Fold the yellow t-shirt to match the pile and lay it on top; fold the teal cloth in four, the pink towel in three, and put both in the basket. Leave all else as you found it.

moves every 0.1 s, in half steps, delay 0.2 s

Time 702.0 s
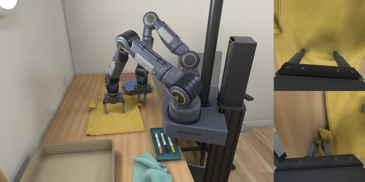C526 R507674553499600500400499492027e524542576 L463674525500600500600500509100e491554485

hold
R506504498501500498497
R506504498499500498490
R506504500499500498496
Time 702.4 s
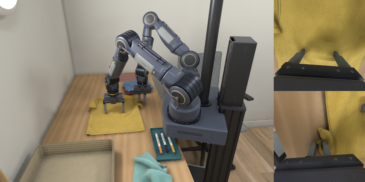C526 R507674553499600500400499492019e523542575 L463674525500600500600500509100e491554485

R504504501501500498504
R504504501501500498497
hold
hold
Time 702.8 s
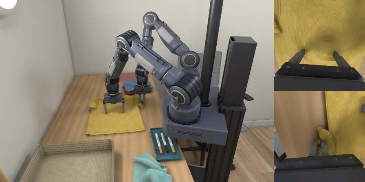C526 R507674553499600500400499492013e524542576 L463674525500600500600500509100e491554485

hold
R504504499501500498497
hold
hold
